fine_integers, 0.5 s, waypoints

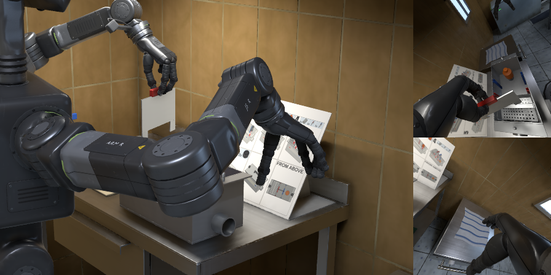R 428 -333 274, 0 0 -100, 100 0 0, 96, tips 15 -12 123, 21 106 124, 4 106 125, -13 107 122, -28 104 102. L 441 260 319, 0 1 -100, -58 81 1, 6, tips 14 -34 125, 24 -55 126, 5 -57 125, -10 -43 56, -22 -42 51. Base. Camera -317 -1337 723, 47 83 -29, 87 -49 1
42762,-33323,27407,-22207,-22206,38,9600,1497,-1204,12306,2111,10564,12424,396,10632,12533,-1254,10667,12163,-2814,10435,10223,44146,25951,31879,9603,-29911,-155,649,1402,-3416,12464,2403,-5463,12585,539,-5666,12533,-1021,-4285,5576,-2211,-4229,5085,0,0,0

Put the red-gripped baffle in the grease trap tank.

42774,-33344,27394,-22208,-22208,40,9600,1492,-1200,12307,2112,10562,12425,393,10631,12533,-1256,10666,12164,-2816,10434,10224,43552,19095,30808,3172,-31005,44,0,1901,-5616,11664,2003,-4063,11885,513,-4672,12043,-1054,-4228,5642,-2171,-4230,5071,6,-12,-1
